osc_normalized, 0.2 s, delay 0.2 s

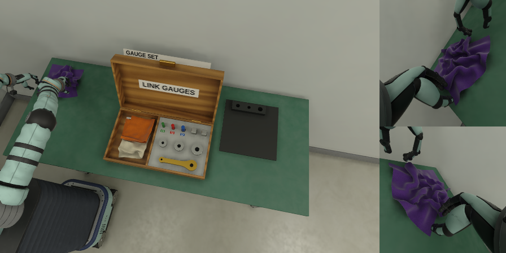R 652 -43 58, 1 0 -100, 94 34 1, 30, tips 13 18 104, 17 61 105, 4 60 105. L 636 144 58, 0 0 -100, -95 31 0, 24, tips 12 -21 105, 18 -57 105, 3 -58 106. Base. Camera 167 -817 1107, 35 7 -93, 20 -98 0

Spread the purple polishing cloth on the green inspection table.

[0.012, 0.003, -0.034, 0.000, 0.000, 0.000, 0.26, 0.000, 0.000, 0.000, 0.000, 0.000, 0.000, 0.000, 0.000, 0.000, 0.006, -0.005, -0.024, -0.001, 0.002, 0.039, 0.37, 0.000, 0.000, 0.000, 0.000, -0.006, -0.002, 0.000, -0.007, 0.000, 0.000, 0.000, 0.000]
